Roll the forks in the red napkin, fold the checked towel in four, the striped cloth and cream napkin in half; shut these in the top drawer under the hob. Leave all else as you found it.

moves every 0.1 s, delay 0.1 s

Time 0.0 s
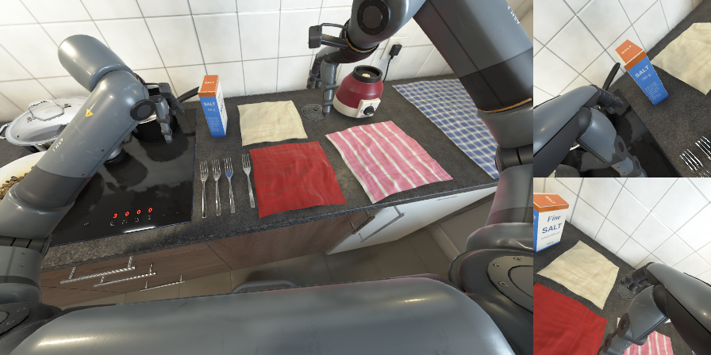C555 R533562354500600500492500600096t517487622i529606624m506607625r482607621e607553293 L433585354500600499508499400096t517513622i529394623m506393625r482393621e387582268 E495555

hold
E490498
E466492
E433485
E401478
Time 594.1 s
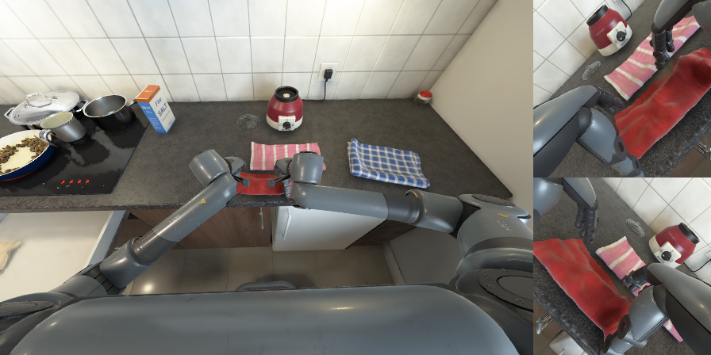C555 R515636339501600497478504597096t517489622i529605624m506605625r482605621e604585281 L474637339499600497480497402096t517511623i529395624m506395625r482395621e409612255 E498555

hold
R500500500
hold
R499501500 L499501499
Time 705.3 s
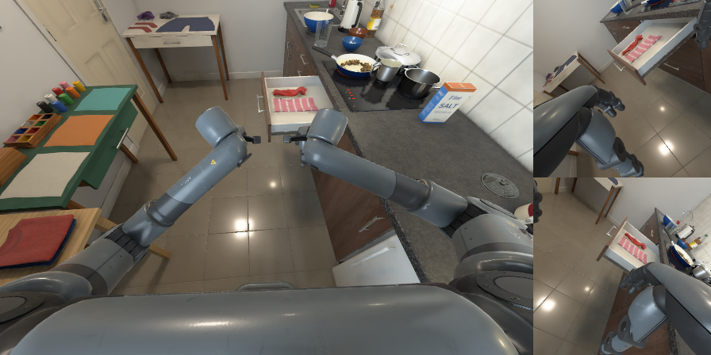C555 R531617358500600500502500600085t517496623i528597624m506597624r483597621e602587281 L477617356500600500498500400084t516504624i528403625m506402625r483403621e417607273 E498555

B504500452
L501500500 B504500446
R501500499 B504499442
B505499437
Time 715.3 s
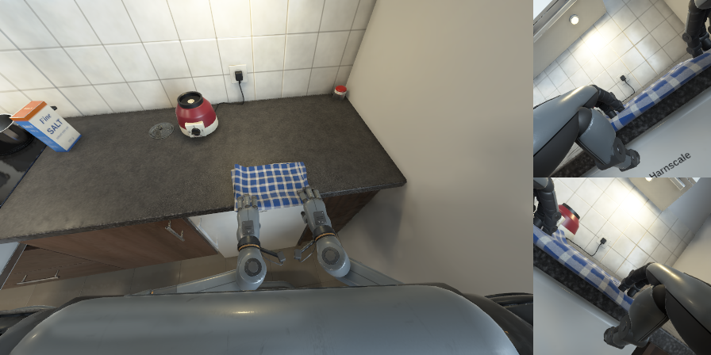C555 R534649324491573567490432573065t517508624i527588625m506590625r484588621e608599226 L486650317491573567510568427064t517492624i527412625m506410624r484412621e409615239 E498555

R499498505506500501500t500502500i500496500r500496500 L499498505506500501500t500498500i500503500m500505500r500504500
R499499506506500501500m500495500 L499500506507500501500t500496500i500503500m500502500r500505500
R499500505506500501500t500503500i500498500m500498500r500496500 L499500506506500501500t501489500i499507500m500503500
R499500505506500501500t500513499i500493500m500497500r500498500 L499500506506499501500t500498500i500503500m500504500r500502500
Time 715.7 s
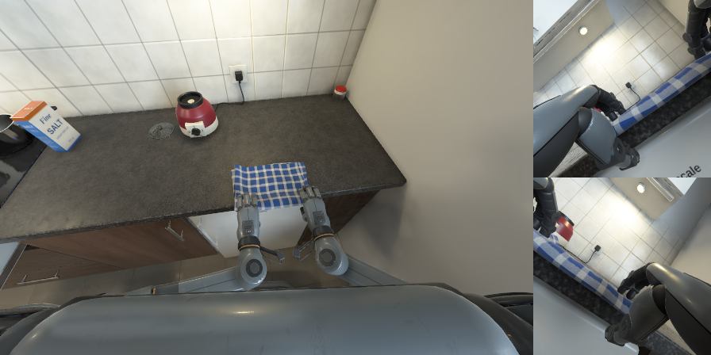C555 R533648327490566574491425566057t517511624i527583625m506585625r484584621e607600228 L486649320490566574509575434057t517489624i527416625m506414624r484417621e410615241 E498555

R499500506506500501500t500503500i500496500m500496500r500496500 L499499506506500500500t500497500i500503500m500503500r500504500
R499500506506500501500m500495500 L499500506506500501500t500490499i499507500m500505500r500505500e501499509
R499499505506500501500t500497500i500498500m500495500r500495500 L499500505506500501500t500498500i500505500m500504500
R499499502m500495500 L500499503m500505500
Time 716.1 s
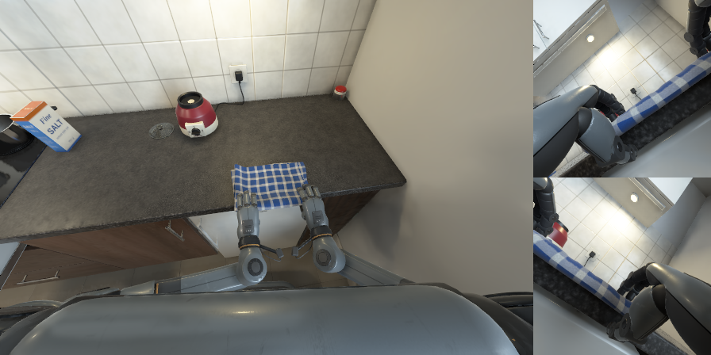C555 R533647330489559580492419559047t517516624i526579625m506581625r484580621e606602231 L486648322489559580508581441043t517480623i526423625m506418625r485422621e411615244 E498555

R500498499501500500500t500505499i500496499m500499499r500495500 L500498500501500500500t500503500i500502500m500505500r500503500
R500497498t500501500i500497500m500498500r500498500 L500497498t500502500m500505500
R501498498t500504500i500495500m500495500r500496500 L500497497t500495500i500503500m500501500r500505500
R501498499t500503500m500496500 L500498498t500491499i500505499m500501499r500504500
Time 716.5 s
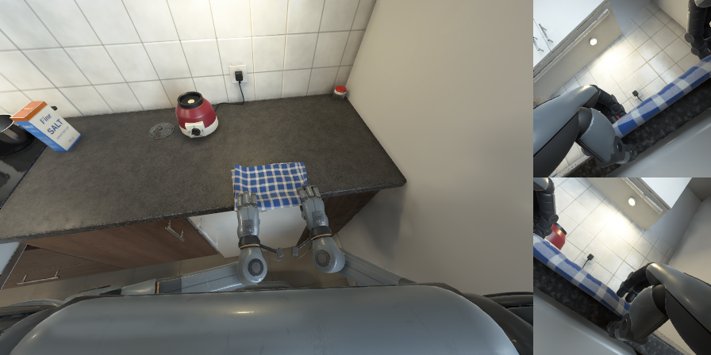C555 R533646329489557581492418557040t517519623i526574625m506577624r485575621e606602231 L486647322489557581508582443040t517482624i526426625m506425625r485426621e411615245 E498555

R500497499t500504500i500495500m500495500r500495500 L500498499t500496500i500505500m500505500r500504500
R500497498t500504500m500495500 L501497499t500497500m500505500r500503500
R500498498i500495500r500495500 L501497498t500498501i500503501r500504500
R500498498t500504500m500495500 L500498498t500497500i500503500m500505500
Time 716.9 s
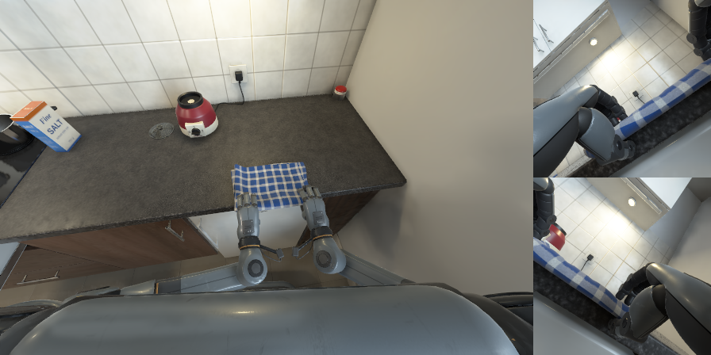C555 R533645329489558581492418557031t517523623i526570625m506571624r485570621e607602230 L486646322489557581508582443030t517477623i526431625m506429624r485430621e411615244 E498555

R500498499t500504500i500495500m500495500r500495500 L500498498t500496500i500505500r500505500
R500497499t500504500m500495500 L500498499t500496500m500504500
R500497499t500504500i500496500m500495500r500496500 L500498499t500496500i500505500m500505500r500505500
R500498498t500504500 L500497498t500496500
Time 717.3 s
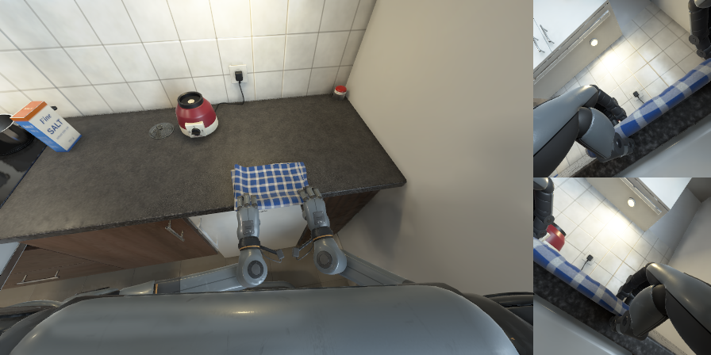C555 R533644328489558581492418557021t517527624i525564625m506565624r486565621e607601230 L486645321489557581508582443021t517472624i525435625m506433624r486435621e410615244 E498555

R500498498t500504500i500496500m500495500r500496500 L500497498t500496499i500503499m500501500r500505500
R500498498t500504500 L500498498t501485496i499509498m500503499r500505500
R501498499t500504500i500495500m500495500r500495500 L500498499t502477492i499513496m500506498
R501498499t499504500 L501498499t502478491i499513495m500507497
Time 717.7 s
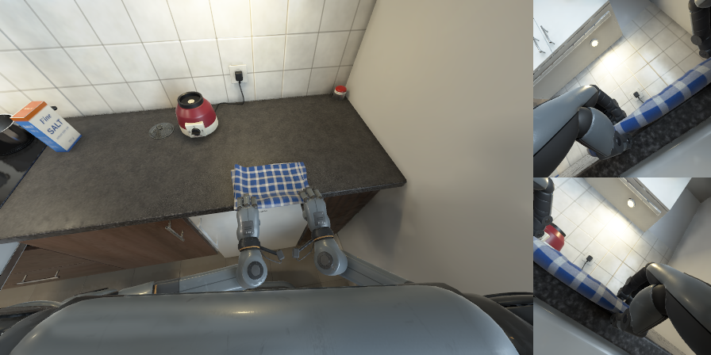C555 R533643327489557581492418557012t517532624i525560625m506560625r486561621e607601229 L486644320489557581508582443006t517462622i524443624m506437624r486441621e410615243 E498555

R500498498t499504500i500495500m500495500r500495500 L501499498t502484493i499511496m500506498r500503500
R500499498t500505500i499494500m500495500r501494500 L500499498
R500499498t500505500i499494500m500495500r501494500 L500498498
R500499499t500506500i499493499m500494500r501494499 Lt502483493i499513495m500505499r500502500
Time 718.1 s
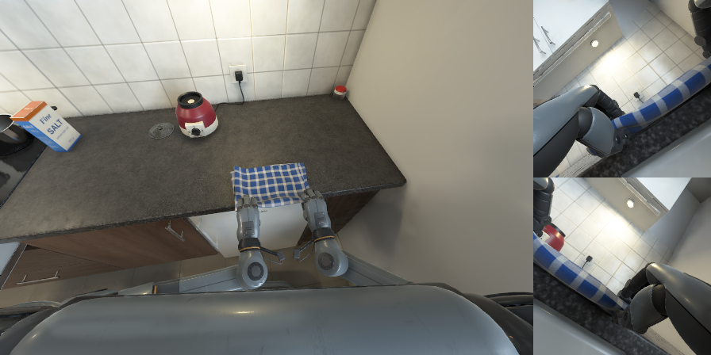C555 R533643327489557581492418557004t517535624i524555626m506555625r487554622e608600229 L486644320489557581508582443001t518459621i524443624m506441623r487444621e410615243 E498555

Ri499492498m500493499r501494499
Rt500506498i500495498m500496498 Lt502482493m500505498r500502500
Rt502517495i499488496m500493497 Li499514495m500506498
Rt503527490i499483493m500491495
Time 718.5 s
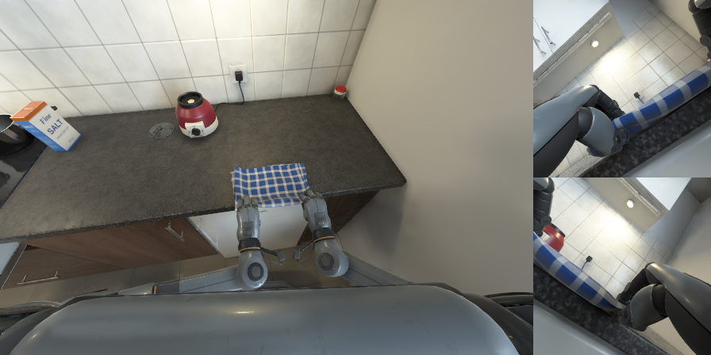C555 R533643327489557581492418557002t516534625i524553626m506553626r487548621e608600229 L486643319489557581508582443001t518459621i524443624m506441624r487446621e410615243 E498555

Rt504532487i498481492m500489495 Lt502482492r500501500
Rm500489494 Lt502481492i499515495m500506498r500502500
Li499515494
Lt502480491
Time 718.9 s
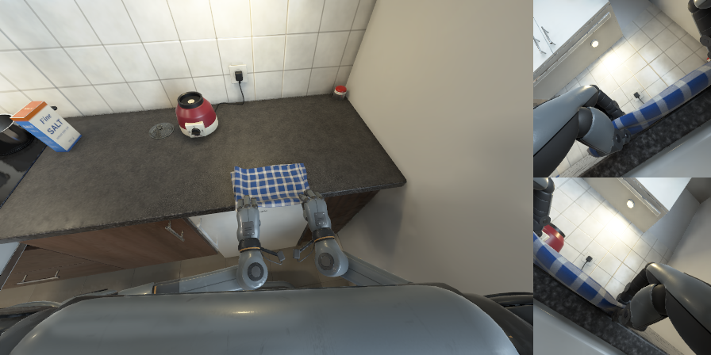C555 R533643327489557581492418557000t517536625i524552625m506553626r487548621e608600229 L486643319489557581508582443000t518460622i524443625m506442624r487447621e410615243 E498555

Li499516494m500507497
R500498500 L499498500t502479491
R500492500499500500500 L499492501499500500500
R500485501497500500500 L500485501497500500500r500501500
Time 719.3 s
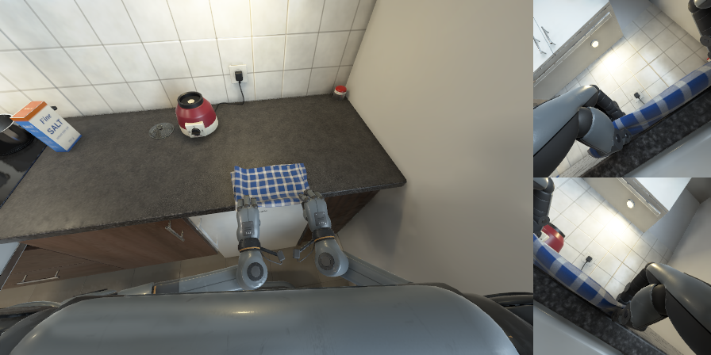C555 R533642327489558581492418557000t517536625i524552625m506553626r487548621e608600229 L486643320489558581508582443000t518460622i524444625m506443624r487448621e410615243 E498555

R500479502496500499500 L500479502496500499500
R501475503497500499500 L499475504496500499500
R500471507496500499500 L498471508496500500500
R499467514495500499500 L498467513495500500500e497497508
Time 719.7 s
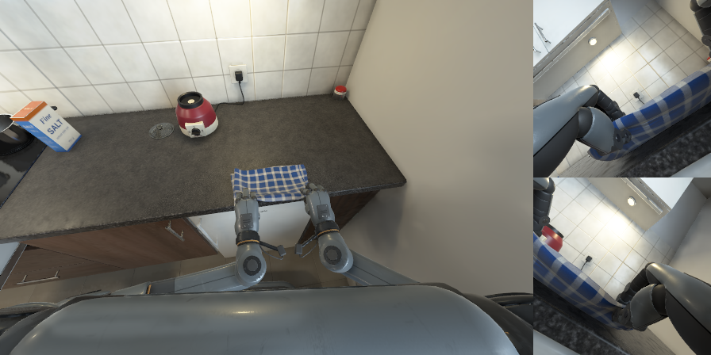C555 R533633328489562578491422561000t517536625i524552625m506553626r487548621e610597227 L486633321489563577509578438000t518460622i524444625m506443624r487448621e408614243 E498555

R498465519495500499500 L497465518495500499500e499498512
R497465521495500499500 L497466521495500499500r500501500e501499513
R497469521496500500500 L497469521496500499500e503499513
R498474520497500500500 L497473519497500500500
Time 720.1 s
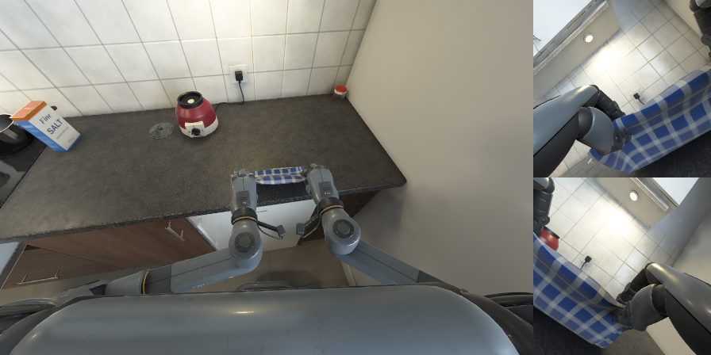C555 R532616337489569572490427568000t517536625i524552625m506553626r487548621e610598231 L485617330490569572510572431000t518460622i524444625m506443624r487449621e408613248 E498555

R498477519497500499500 L497476518498500500500
R497478519497501499500e501500526 L497477519498499499500
R497478519497501500500 L497477519497499499500
R498477518497500500500 L497477519497500500500
